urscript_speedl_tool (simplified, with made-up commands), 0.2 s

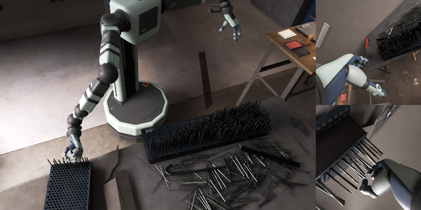R -362 1019 525, -47 15 -87, 88 -2 -48, 8, tips 14 25 91, 15 54 91, 5 36 62, -8 34 55. L 402 752 1138, 0 100 0, -73 0 68, 81, tips 13 10 103, 18 -89 104, 3 -89 105, -11 -90 102. Base. Camera 1161, 3 76 65, 100 -4 0

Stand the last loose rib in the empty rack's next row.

right: speedl(in_tool([-0.039, -0.001, -0.005, 0.00, 0.00, 0.00]), a=5)
right: rq_move(229)
right: set_thumb([0.000, 0.000, 0.000])
right: set_index([0.000, 0.000, 0.000])
right: set_middle([0.000, 0.000, 0.000])
right: set_ring([0.000, 0.000, 0.000])
left: speedl(in_tool([0.000, 0.000, 0.000, 0.00, 0.00, 0.00]), a=5)
left: rq_move(0)
left: set_thumb([0.000, 0.000, 0.000])
left: set_index([0.000, 0.000, 0.000])
left: set_middle([0.000, 0.000, 0.000])
left: set_ring([0.000, 0.000, 0.000])
set_base([0.000, 0.000, 0.00])
